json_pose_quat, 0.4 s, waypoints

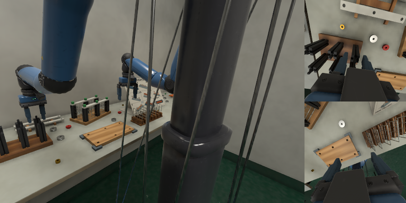R 454 -77 201, 0 0 -100, 0 -100 0, 94. L 531 380 117, 0 0 -100, 26 -97 0, 45. Base. Camera -306 280 439, 77 -56 -30, -57 -82 7
{"right": {"position": [0.454, -0.077, 0.201], "rotation": [0.000, 1.000, 0.000, 0.000], "gripper": 0.094}, "left": {"position": [0.531, 0.380, 0.117], "rotation": [0.000, -0.991, -0.131, 0.001], "gripper": 0.045}, "base": [0.000, 0.000, 0.000]}

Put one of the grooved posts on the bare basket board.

{"right": {"position": [0.455, -0.076, 0.201]}, "left": {"position": [0.531, 0.380, 0.078], "rotation": [0.001, -0.992, -0.128, -0.001]}}
